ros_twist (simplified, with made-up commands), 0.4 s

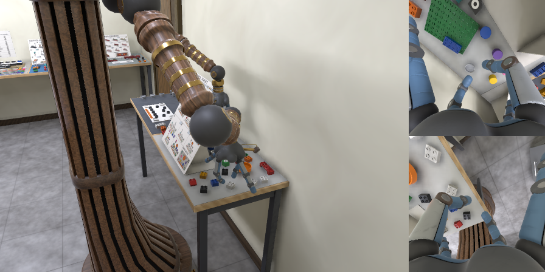R 396 -270 118, 0 0 -100, -96 -27 0, 41, tips 0 -31 179, 146 0 157, 0 30 179, -145 0 159. L 582 229 144, 2 -6 -100, -100 -8 -1, 40, tips 0 30 179, 143 0 160, 0 -30 179, -142 0 161. Base. Camera -111 -1227 864, 34 82 -45, 92 -38 0

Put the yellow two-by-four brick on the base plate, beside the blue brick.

right_twist: {linear: {x: 0.000, y: 0.001, z: 0.000}, angular: {x: 0.00, y: 0.00, z: 0.00}}
right_gripper: {position: 0.042}
right_thumb: {thumb_x: 0.000, thumb_y: 0.000, thumb_z: 0.000}
right_index: {index_x: 0.000, index_y: 0.000, index_z: 0.000}
right_middle: {middle_x: 0.000, middle_y: 0.000, middle_z: 0.000}
right_ring: {ring_x: 0.000, ring_y: 0.000, ring_z: 0.000}
left_twist: {linear: {x: -0.097, y: 0.191, z: 0.152}, angular: {x: -0.13, y: 0.00, z: -0.36}}
left_gripper: {position: 0.040}
left_thumb: {thumb_x: 0.000, thumb_y: 0.000, thumb_z: 0.000}
left_index: {index_x: 0.004, index_y: 0.000, index_z: -0.004}
left_middle: {middle_x: 0.000, middle_y: 0.000, middle_z: 0.000}
left_ring: {ring_x: -0.003, ring_y: 0.000, ring_z: -0.003}
cmd_vel: {linear: {x: 0.000, y: 0.000}, angular: {z: 0.000}}
